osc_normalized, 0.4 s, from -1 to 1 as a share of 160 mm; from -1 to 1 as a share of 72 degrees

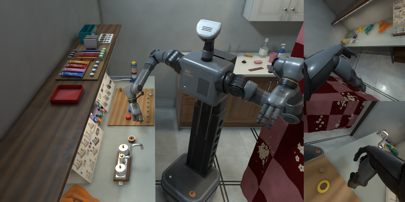R 313 -324 80, -1 2 -100, 46 89 2, 24, tips 17 18 107, 26 74 109, 6 44 75, -13 40 67. L 266 441 545, 0 0 -100, -100 0 0, 96, tips 17 13 122, 29 -106 123, 6 -107 125, -18 -107 121. Base. Camera 1124 593 1158, -58 -56 -60, -69 72 0

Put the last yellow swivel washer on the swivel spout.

[-0.336, -0.206, -0.160, -0.010, -0.009, 0.099, 0.49, 0.000, 0.000, 0.000, 0.000, 0.000, 0.000, 0.000, 0.000, 0.000, 0.000, 0.000, 0.000, 0.000, 0.000, 0.000, 0.000, 0.000, 0.000, -1.00, 0.000, 0.000, 0.000, 0.000, 0.000, 0.000, 0.000, 0.000, 0.000, 0.000, 0.000, 0.000, 0.000, 0.000, 0.000]
